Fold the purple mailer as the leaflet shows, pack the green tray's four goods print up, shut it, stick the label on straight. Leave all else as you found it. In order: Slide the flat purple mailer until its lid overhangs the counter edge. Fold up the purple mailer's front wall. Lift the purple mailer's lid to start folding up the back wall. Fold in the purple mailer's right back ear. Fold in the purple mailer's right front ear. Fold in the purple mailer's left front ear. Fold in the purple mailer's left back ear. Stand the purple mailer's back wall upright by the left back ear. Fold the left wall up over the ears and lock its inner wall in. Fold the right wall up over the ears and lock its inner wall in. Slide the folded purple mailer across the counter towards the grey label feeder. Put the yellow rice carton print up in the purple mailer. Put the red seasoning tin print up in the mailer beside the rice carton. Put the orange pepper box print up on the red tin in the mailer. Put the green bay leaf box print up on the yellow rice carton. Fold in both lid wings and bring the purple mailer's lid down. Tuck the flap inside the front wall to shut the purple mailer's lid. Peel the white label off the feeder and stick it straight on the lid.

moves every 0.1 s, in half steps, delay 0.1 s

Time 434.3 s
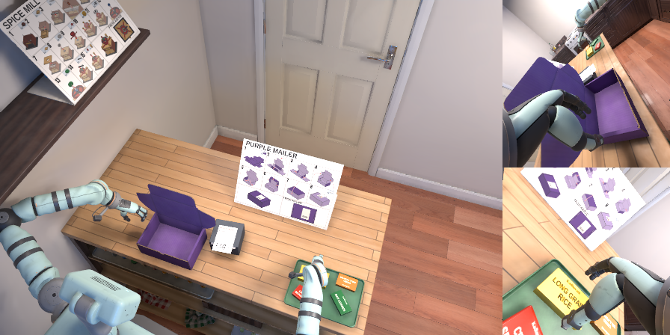C552 R551874411500600500535500594075t512495604i517583605m503583605e523836318 L382846454500600500400500492040t512487604i518435605m504434605e296789418

hold
R501516502t500503501i500498501m500499501
R503534505t501511501i500493501m500496500
R502536504t501503500i500498500m500499500
R500532500t501511501i500493501m500496500
R499530498t500496499i500501499m500499500
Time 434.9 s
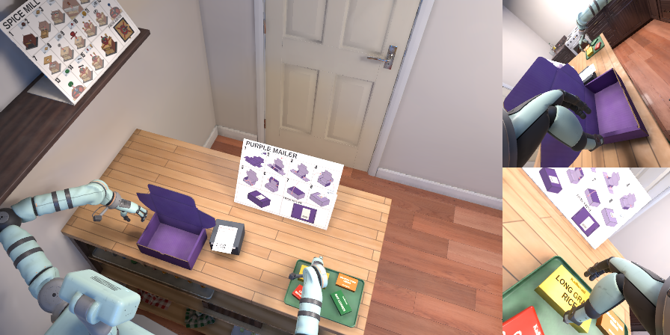C552 R551880412500600500535500594065t513502605i517579606m503581605e522839320 L382846454500600500400500492040t512487604i518435605m504434605e297789418

R499528498
R499516498
hold
Rt500499500i500501500
hold
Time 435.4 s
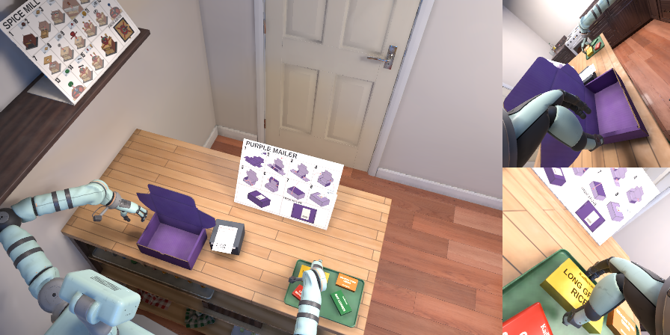C552 R552886412500600500535500594069t513498604i517580605m503580605e521842320 L382846454500600500400500492040t512487604i518435605m504434605e297789418

Rt500504500i500496500m500497500
Rt500510500i500490500m500492500
Rt500507500i500497500m500495500
Rt500506500i500497500
Rt500509500i500494500m500497500
Rt500511500i500492500
Rm500496500
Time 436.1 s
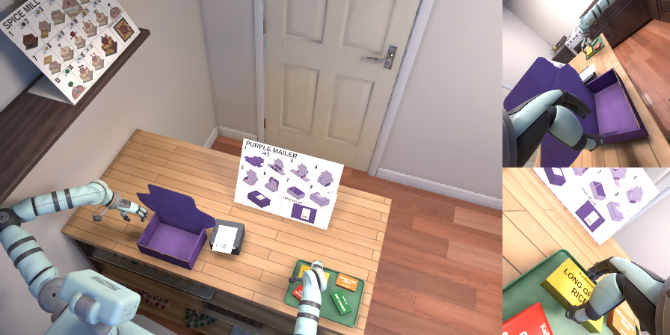C552 R552886412500600500535500594055t513506604i518573605m504574605e521842320 L382846454500600500400500492040t512487604i518435605m504434605e297789418

Rt501511500i500492500m500495500
hold
Rt501511499i500492500
R497492499
R497470499
R495442498500498500500
R475424499500492500500
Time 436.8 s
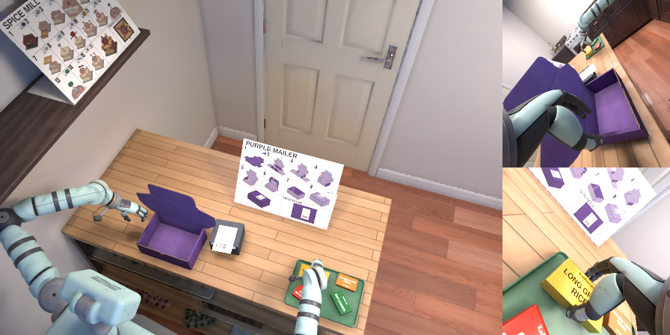C552 R552882412500600500535500594053t513507604i518572605m504573606e522841320 L382846454500600500400500492040t512487604i518435605m504434605e297789418

R450424502500486500500
R417446508500476500500
R389468510500470500500
R378480511501466502500
R376482510501464502500
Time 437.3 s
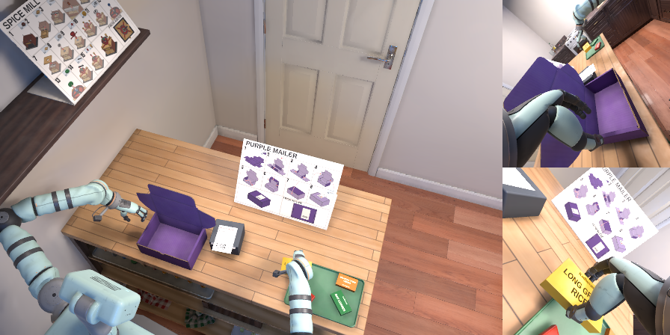C552 R531868414501600500516500599053t513507604i518572605m504573606e524835318 L382846454500600500400500492040t512487604i518435605m504434605e297789418

R376484510498464501500
R374482511499466503500
R377482512501466502500
R377484514501464502500e485516552
R379486517499464503500e481518561
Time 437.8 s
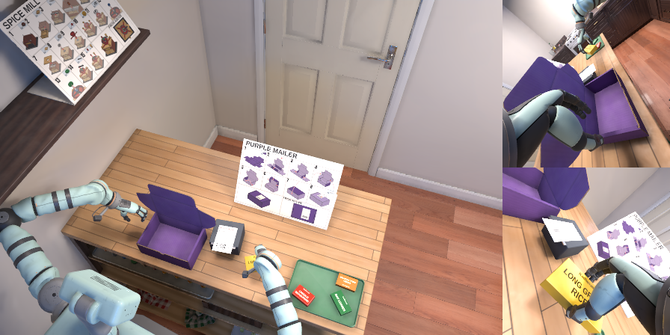C552 R501865417501600500486500599053t513507604i518572605m504573606e522835325 L382846454500600500400500492040t512487604i518435605m504434605e297789418

R379486522500464500500
R381488525500466500500
R384490528501466502500
R389492533501466502500
R393492537501466502500
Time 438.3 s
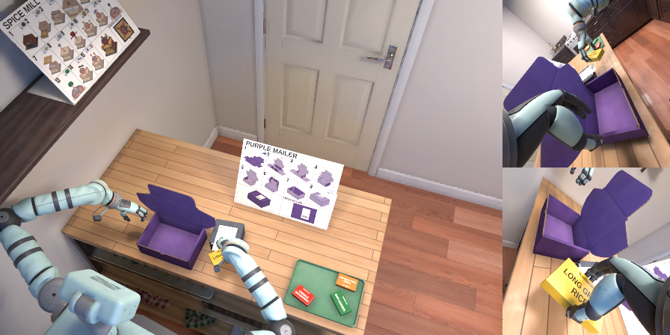C552 R464862425501600500451500587053t513507604i518572605m504573606e515838344 L382846454500600500400500492040t512487604i518435605m504434605e297789418

R392494540501466502500e438510582
R396496542501468502500e430510579
R398498546501468502500
R398498546501468502500
R398498546503468501500
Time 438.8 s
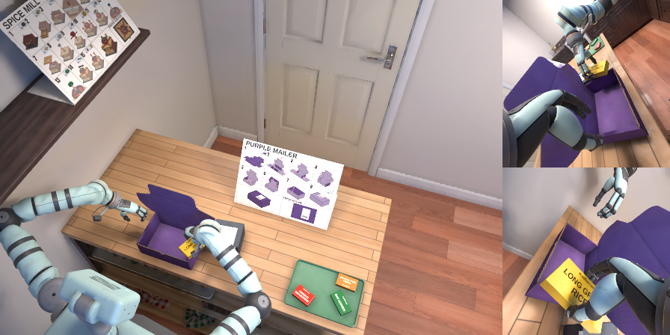C552 R435862438500600499426501567053t513507604i518572605m504573606e498839366 L382846454500600500400500492040t512487604i518435605m504434605e297789418

R400498547503468501500
R400498545503466501500
R403502543503468501500
R422522536503476501500
R447542524503484501500
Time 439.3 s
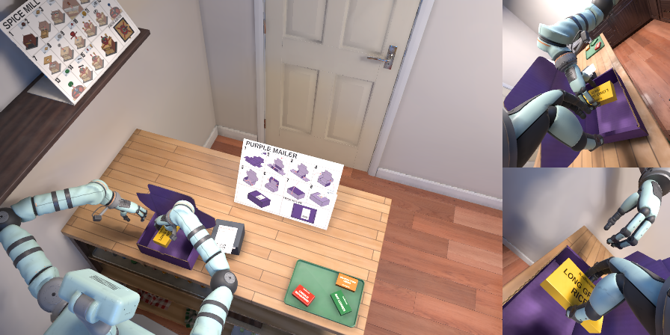C552 R407863451500600499409500541053t513507604i518572605m504573606e471835383 L382846454500600500400500492040t512487604i518435605m504434605e297789418

R476558510503492501500
R496566502
R504566498500500500500
R503558496e489518496
R503540496e496508497
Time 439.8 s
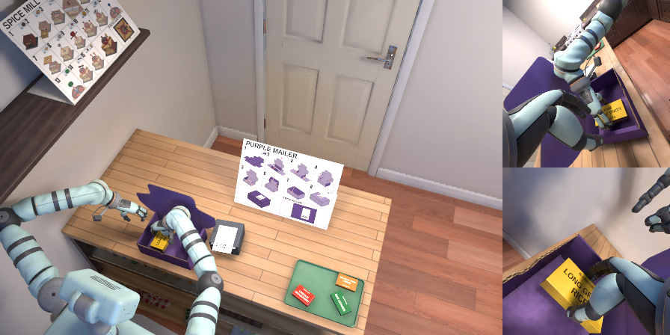C552 R402879453500600500406500535053t513507604i518572605m504573606e459840383 L382846454500600500400500492040t512487604i518435605m504434605e297789418

R503522496
R500508496
hold
hold
hold
hold
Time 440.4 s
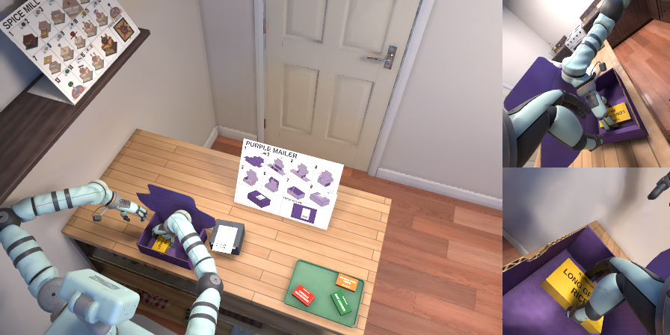C552 R402886453500600500407500536053t513507604i518572605m504573606e458842383 L382846454500600500400500492040t512487604i518435605m504434605e297789418

hold
R504496496
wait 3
Rt500506500i500496500m500498500
Rt501500500i500499500m500499500
Rt500499500i500501500m500501500
Rt500499500i500502500m500502500
Rt500498500i500503500m500503500
Rt500497500i500503500m500503500
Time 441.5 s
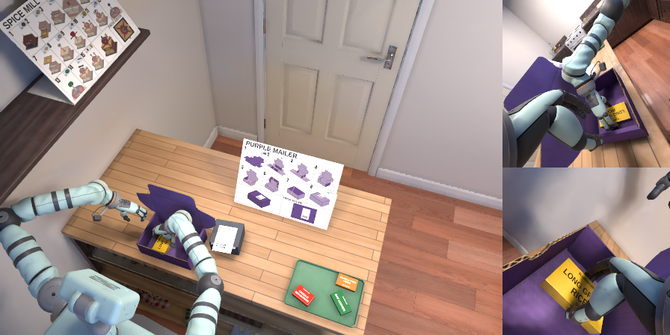C552 R402886453500600500407500536059t513504604i518575605m503575606e459842383 L382846454500600500400500492040t512487604i518435605m504434605e297789418

Rt500494500i500505500m500505500
hold
hold
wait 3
R500486496
R500464496
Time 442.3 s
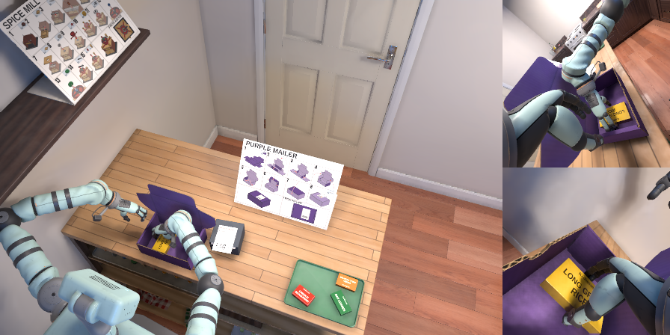C552 R402886453500600500407500536068t513499604i518579605m503580606e459842383 L382846454500600500400500492040t512487604i518435605m504434605e297789418

R503442496
R503426496
R512420492500506500500
R534426483500514500500
R563446469500524500500
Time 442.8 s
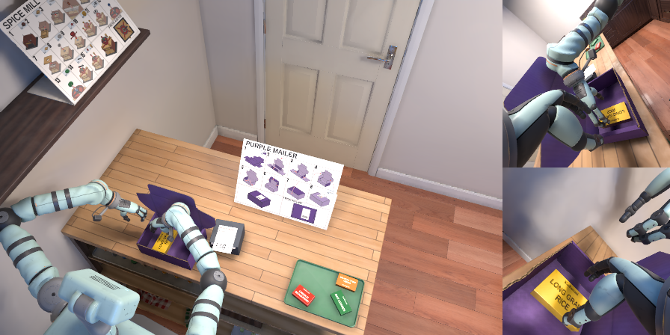C552 R403871453500600500407500537068t513499604i518579605m503580606e463835384 L382846454500600500400500492040t512487604i518435605m504434605e297789418

R591472458500536500500
R607490450499542503500
R610498448498544501500
R608498451498544501500
R608496451498544501500
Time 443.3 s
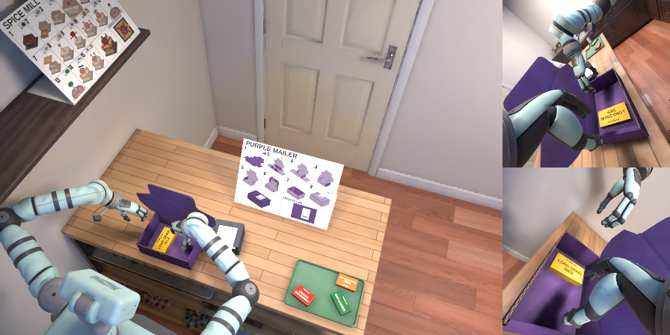C552 R428863442500600501425500566068t513499604i518579605m503580606e491836373 L382846454500600500400500492040t512487604i518435605m504434605e297789418

R609498450499546498500
R608498451499544498500
R608500451498544501500
R609502450498544501500
R609504450497544499500
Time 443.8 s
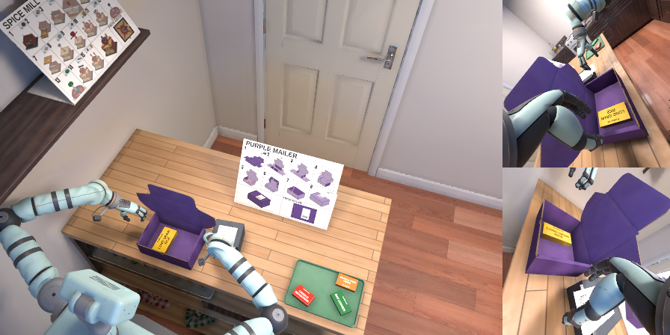C552 R457863429500600501459499591068t513499604i518579605m503580606e512834351 L382846454500600500400500492040t512487604i518435605m504434605e296789418

R608506453499544498500
R607508454499544498500
R605510455500544500500
R605512455500542500500
R603514456499542498500
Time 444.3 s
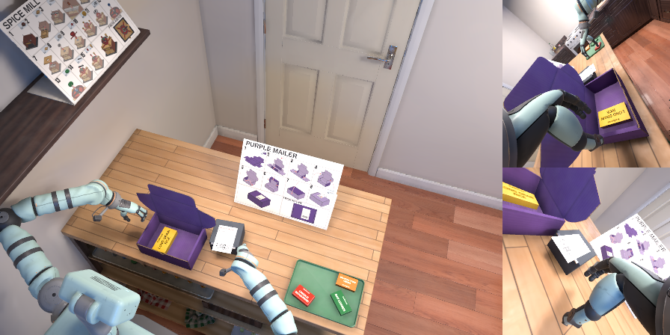C552 R487865417500600501501499600068t513499604i518579605m503580606e523830328 L382846454500600500400500492040t512487604i518435605m504434605e296789418

R601512457499542498500
R603514456499542498500
R603514456499542498500
R601514457500542500500
R601514457500544500500
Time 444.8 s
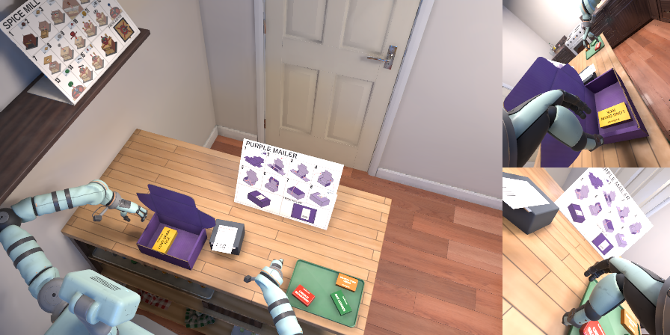C552 R516870405500600500540500592068t513499604i518579605m503580606e525825311 L382846454500600500400500492040t512487604i518435605m504434605e297789418

R601512457499544498500
R577508466499532498500
R534504483499514498500
R506498495
hold
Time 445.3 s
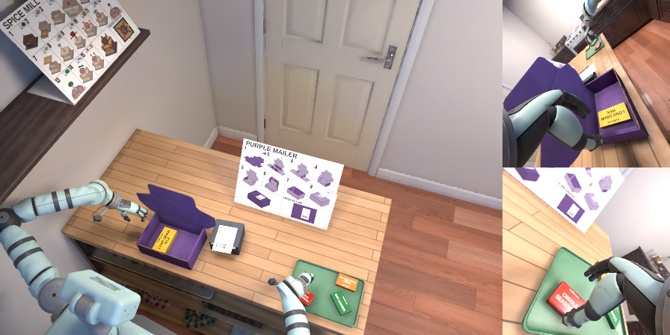C552 R538874396500600500567500574068t513499604i518579605m503580606e525822304 L382846454500600500400500492040t512487604i518435605m504434605e297789418

hold
hold
R497498499
R496498500
hold
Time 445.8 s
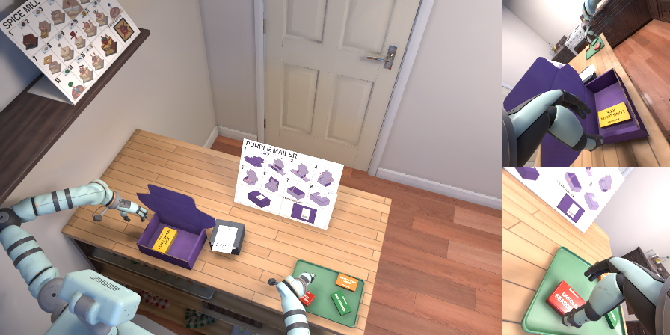C552 R538874396500600500567500574068t513499604i518579605m503580606e525822304 L382846454500600500400500492040t512487604i518435605m504434605e297789418

hold
hold
R496522502
R495544503
R496546500
R497540499
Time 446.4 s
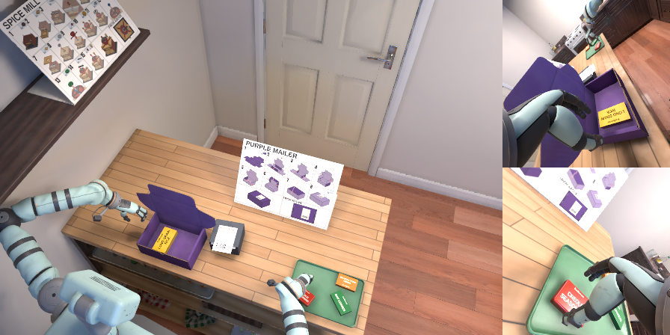C552 R537879396500600500567500574068t513499604i518580605m503580606e525825305 L382846454500600500400500492040t512487604i518435605m504434605e297789418

R499536498
R498532496
R498516496
hold
hold
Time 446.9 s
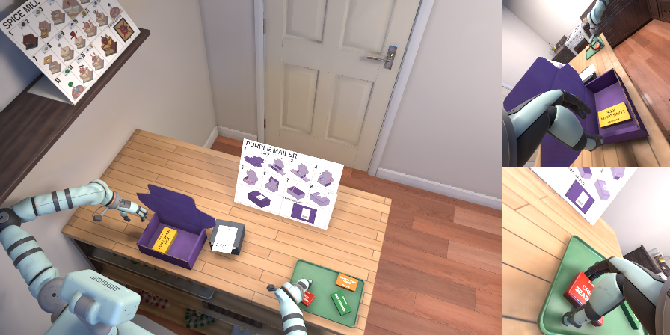C552 R537888396500600500567500574068t513499604i518579605m503580606e525830305 L382846454500600500400500492040t512487604i518435605m504434605e297789418

Rt500503500i500497500m500498500
Rt500509500i500492500m500492500
Rt500513500i500488500m500489500
Rt500512500i500488500m500488500
R499498498t500501500i500499500m500500499
Rt500505500i500498500m500500499
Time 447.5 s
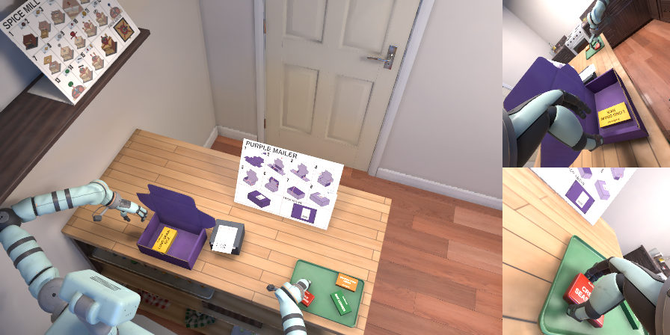C552 R537888396500600500567500575047t513509605i518568605m503569606e525830305 L382846454500600500400500492040t512487604i518435605m504434605e297789418

Rt500510499i500496499m500499499
Rt500511499i500493499m500497499
Rt500511499i500492499m500495500
Ri499491500m500494500
Rm500495500
Rt501511499
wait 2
R499492498
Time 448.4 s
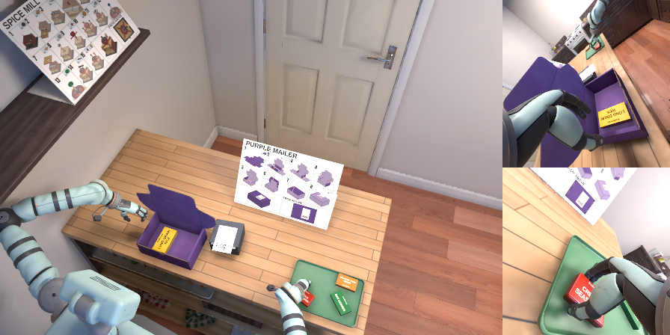C552 R537888396500600500567500575046t513510604i517568606m503569605e525830305 L382846454500600500400500492040t512487604i518435605m504434605e297789418

R499468498
R497440499
R487418504500496500500
R468412511500486500500
R432434525500468500500
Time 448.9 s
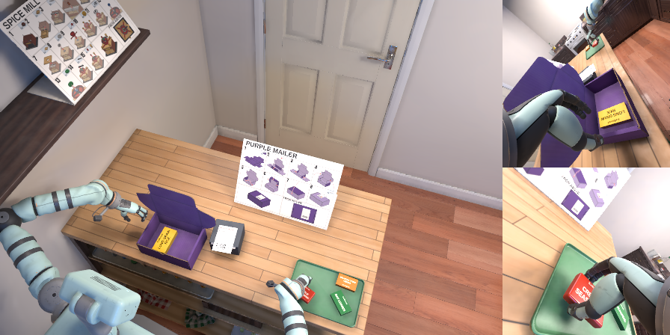C552 R536877397500600500566500575046t513510605i517568606m503569605e525825305 L382846454500600500400500492040t512487604i518435605m504434605e297789418

R401462538501452502500
R388476544501446502500
R384480546500446500500
R383480544500446500500
R383478544501444502500
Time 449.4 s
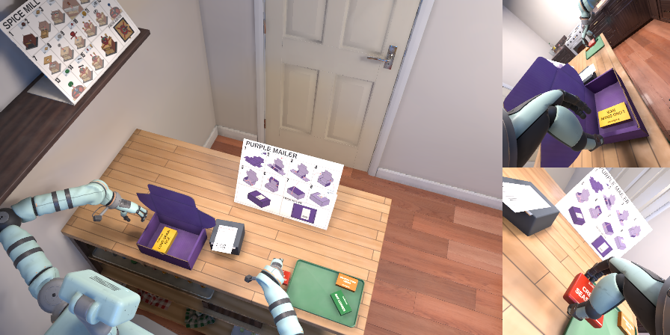C552 R514867406500600500534500594046t513510605i517568606m503569605e525825313 L382846454500600500400500492040t512487604i518435605m504434605e297789418

R385480543501444502500
R387484542500446500500
R387488542500448500500
R387490542499448503500
R392492542499448503500
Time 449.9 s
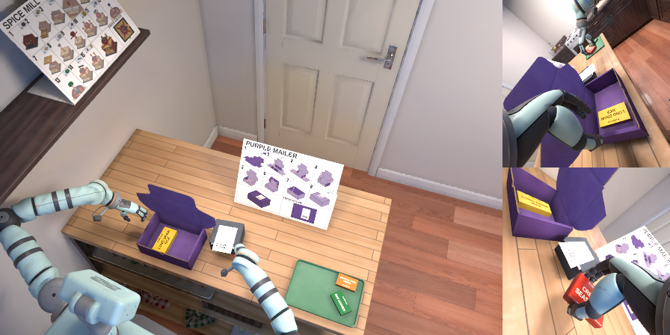C552 R479862420501600500477500597046t513510605i517568606m503569605e521830334 L382846454500600500400500492040t512487604i518435605m504434605e297789418

R392496542501448502500e452526588
R392498540503448501500
R394498539503448501500
R394498539501450502500
R394500539501450502500
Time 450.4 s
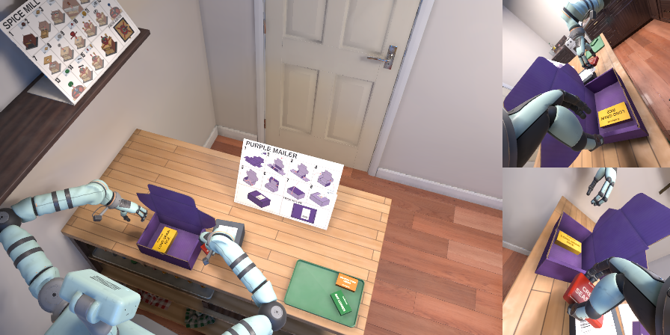C552 R449862432501600500433500574046t513510605i517568606m503569605e508834358 L382846454500600500400500492040t512487604i518435605m504434605e296790418

R395502541501450502500
R401506538500454500500
R429530524502466499500
R463556511503482501500
R490568503
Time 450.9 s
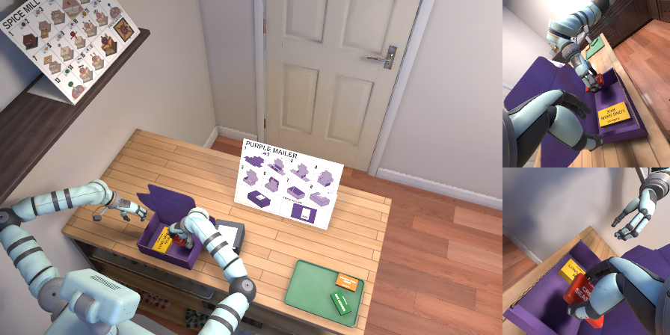C552 R422866442501600499407501538046t513510605i517568606m503569605e485835377 L382846454500600500400500492040t512487604i518435605m504434605e296790418

R501570497
R503566496
R501560497
R500542496
R501524497
